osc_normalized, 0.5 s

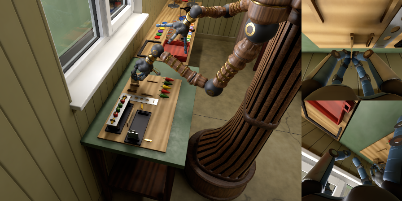R 610 -222 253, 55 2 -83, 1 100 3, 16, tips 0 -18 179, 146 0 157, 0 18 179, -146 0 157. L 749 114 91, 54 9 -83, -69 61 -39, 5, tips 0 12 178, 12 -1 179, 1 -13 178, -11 1 178. Camera 186 1207 981, 28 -69 -67, -92 -39 2

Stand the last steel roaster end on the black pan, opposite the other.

[-0.002, 0.003, 0.002, 0.000, 0.000, 0.000, 0.84, 0.000, 0.000, 0.000, 0.000, 0.000, 0.000, 0.000, 0.000, 0.000, 0.000, 0.000, 0.000, -0.351, 0.476, 0.197, 0.004, -0.079, -0.002, 1.00, 0.006, 0.001, 0.004, 0.000, 0.007, 0.000, -0.007, 0.000, 0.000, 0.000, 0.000, 0.000]
